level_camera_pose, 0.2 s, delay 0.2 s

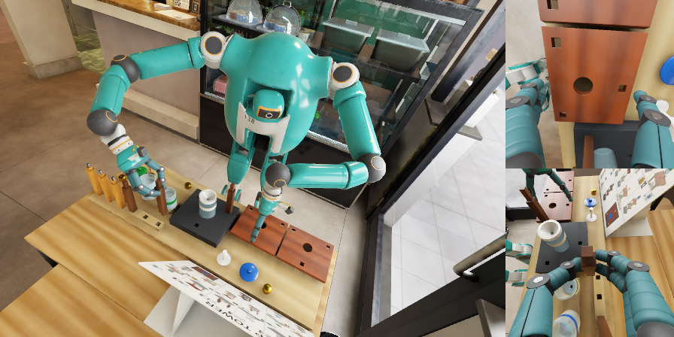R -203 562 483, 63 71 -30, -43 -1 -90, 14, tips 0 -17 144, 12 14 146, -12 14 146. L 140 681 483, 0 100 1, -43 1 -90, 126, tips 0 75 145, 12 -74 146, -12 -74 146. Base. Camera 751, 10 67 74, 99 -15 0
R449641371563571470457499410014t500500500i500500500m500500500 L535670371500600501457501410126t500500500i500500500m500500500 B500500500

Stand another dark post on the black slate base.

R471640368564571470458500409000t500525487i500480491m500479490
